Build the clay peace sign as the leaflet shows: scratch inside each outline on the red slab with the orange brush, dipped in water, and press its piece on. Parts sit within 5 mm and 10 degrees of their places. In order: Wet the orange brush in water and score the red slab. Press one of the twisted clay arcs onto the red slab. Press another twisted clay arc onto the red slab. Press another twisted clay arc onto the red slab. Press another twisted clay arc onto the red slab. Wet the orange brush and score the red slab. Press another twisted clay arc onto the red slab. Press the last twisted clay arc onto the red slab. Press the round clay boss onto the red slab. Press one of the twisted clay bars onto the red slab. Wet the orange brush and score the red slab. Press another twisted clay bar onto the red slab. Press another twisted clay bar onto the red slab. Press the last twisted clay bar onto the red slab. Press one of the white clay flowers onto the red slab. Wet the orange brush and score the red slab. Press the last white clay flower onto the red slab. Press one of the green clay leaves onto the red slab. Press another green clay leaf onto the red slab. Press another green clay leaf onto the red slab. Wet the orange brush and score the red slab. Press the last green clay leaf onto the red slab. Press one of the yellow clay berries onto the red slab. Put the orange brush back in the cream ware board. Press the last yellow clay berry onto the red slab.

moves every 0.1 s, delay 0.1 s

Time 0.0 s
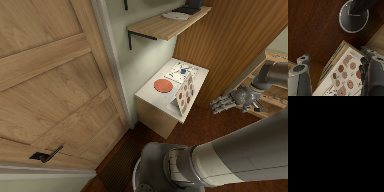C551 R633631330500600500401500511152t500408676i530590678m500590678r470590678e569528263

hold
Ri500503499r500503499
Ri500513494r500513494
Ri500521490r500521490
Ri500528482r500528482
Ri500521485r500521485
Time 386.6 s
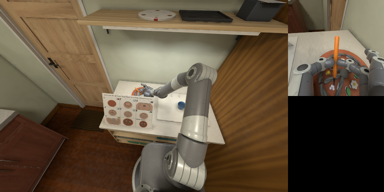C551 R487691418427551545548491587004t500485658i530595676m500512661r470595676e564573339

R501500501
R502495500
R503489501
R505480502
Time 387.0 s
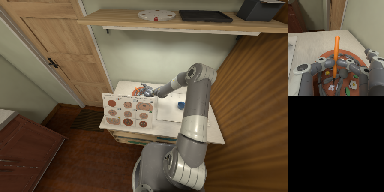C551 R488689418427551545548491587004t500485658i530595676m500512660r470595676e564572337

R507475503
R508478504
R506486504
R503494502
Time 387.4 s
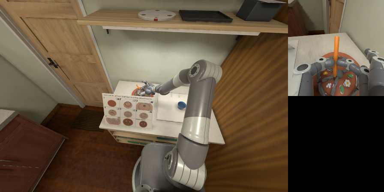C551 R491680420427551545548491587004t500485658i530595676m500512660r470595676e564565334

R501498501
hold
hold
hold
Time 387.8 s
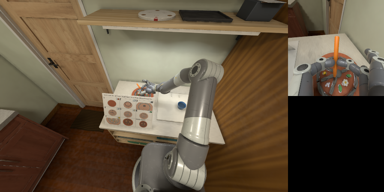C551 R491679420427551545548491587004t500485658i530595676m500512660r470595676e564565333

R504500497500500497500
R510499494498501494500
R520498489496502489500
R530499484493503484500
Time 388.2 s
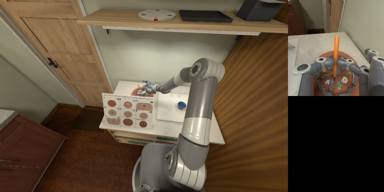C551 R494679418430556545548490587004t500485658i530595676m500512660r470595676e561560330

R537498480491504479500
R542498478490505476500
R540498479490507478500
R535499481490509481500
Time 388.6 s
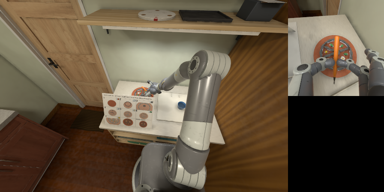C551 R512679409454579540551486585003t500485658i530595676m500511660r470595676e548546319

R532500481490511483500
R528501480490515485500e460490484
R525502480491519488500e464493487
R524504480491523490500e464497489
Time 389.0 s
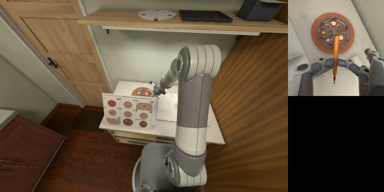C551 R526679400480592534564486576003t500485658i530595676m500511660r470595676e533540312

R521505480492527493500e460500491
R518505480493530495500
R515505479495533497500
R515506479495535498500
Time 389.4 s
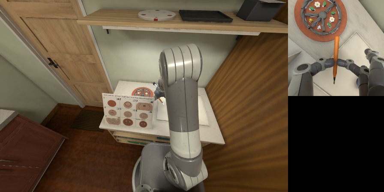C551 R535681391501596527588487545004t500485658i530595676m500511660r470595676e517541309

R515507480495535499500
R514507480495535500500
R514506480496535501500
R515506480496535501500
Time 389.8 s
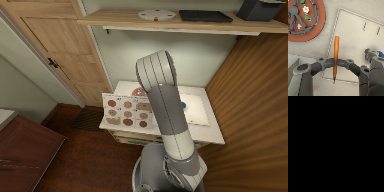C551 R542684382512598517599489494004t500485658i530595676m500511660r470595676e503546308

R516507480496535501500
R515507480496535502500
R516506480497535503500
R516506480498534503500
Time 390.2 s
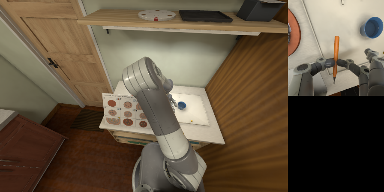C551 R548687373514599504582491444004t500485658i530595676m500511660r470595676e496552311

R516506480498534503500
R516506480498534504500
R516506479499535504500
R517506479500534504500
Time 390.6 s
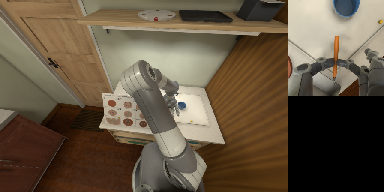C551 R555690364508600496542493410004t500485658i530595676m500511660r470595676e495557315

R515507480500532504500
R514509482500529504500
R510516488500520502500
R505523493500510501500
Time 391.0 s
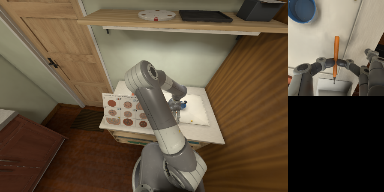C551 R561693355500600494497494400004t500485658i530595676m500512660r470595676e498561321

R501528498
R501529500
R501523500
R500514500501501500500t500509495m500485491
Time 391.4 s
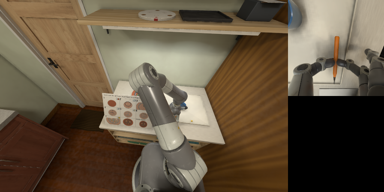C551 R562706354499600494492494401004t500485658i530595676m500512660r470595676e499568328

Rt500503498m500495497
Rt500499500m500501500
Rt500498500m500502500
Rt500496500m500504500
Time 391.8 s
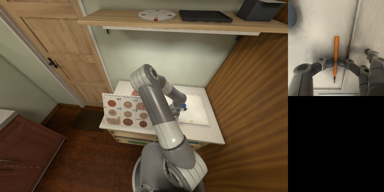C551 R562708354499600495491495401005t500484658i530595676m500512661r470595676e499569329

Rt500495500m500504500
Rt500494500i500514492m500507500r500514492
Rt500496500i500517491m500505500r500517491
Rt500498500i500520488r500520487
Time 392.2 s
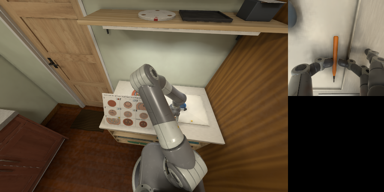C551 R562708354499600495491495401015t500479658i530601673m500518661r470601673e499569329

Ri500516489r500516489
Ri500512490r500512490
Ri500509493r500509493
Rr500505496
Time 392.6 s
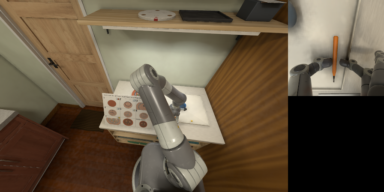C551 R562708354499600495491495401019t500478658i530620661m500520661r470621660e499569329

Ri500503498
hold
hold
R500494500
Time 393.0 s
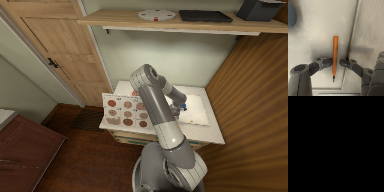C551 R562708354499600495491495401019t500478658i530624658m500520661r470625657e499569329

R501488499500499500500i500501499
R507482498500497500500
R515479497499493500500
R527485496499488500500i500502498
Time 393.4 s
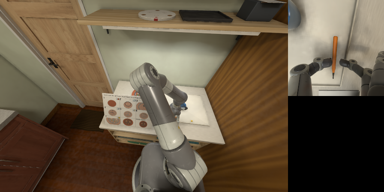C551 R564702354499600495495495400019t500478658i530623658m500520661r470624657e502563326

R539493493499483500500
R548497491499479500500
R552498490499476500500
R554498490499476499500
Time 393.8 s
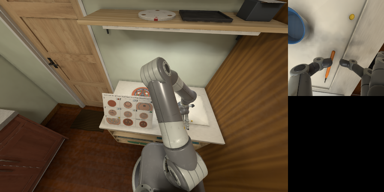C551 R582699350501600493523493403019t500478658i530623659m500520661r470624657e518560330

R552499490499477499500
R546500491499479499500
R538499493500483499500
R525499495500489499500
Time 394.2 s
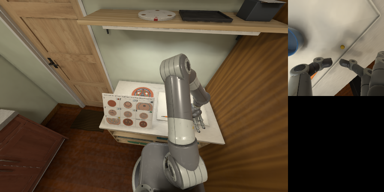C551 R603698346504600493554492416019t500478658i530623659m500520661r470624657e535559332

R515499497500494499500
R506500499500497499500
hold
hold
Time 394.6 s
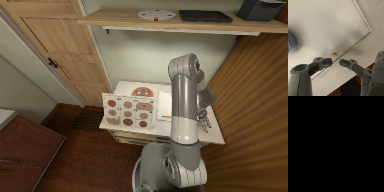C551 R609698345506600493562491422019t500478658i530623659m500520661r470624657e539559332

hold
hold
R500505499499500500500
R499512499498500499500
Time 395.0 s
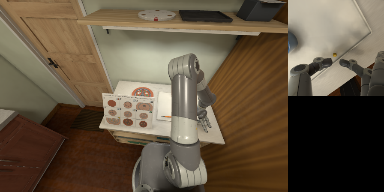C551 R609698345506600493561491422019t500478658i530623659m500520661r470624657e538559333

R499518500498500499500
R499521500499500499500
R501516499499500499500
R500509500
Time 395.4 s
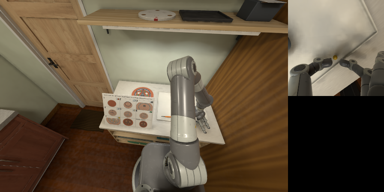C551 R609706345507599490561488422019t500478658i530623659m500520661r470624657e539565337

hold
hold
hold
Rt500505500i500502498m500494500
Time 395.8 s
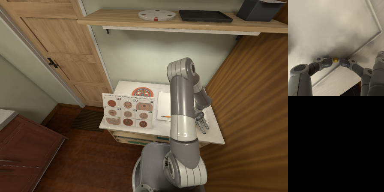C551 R609708345507599490561488422019t500478658i530623659m500520661r470624657e539566337

hold
Rt500505500
Rt500504500m500494499
Rt500503500m500494500
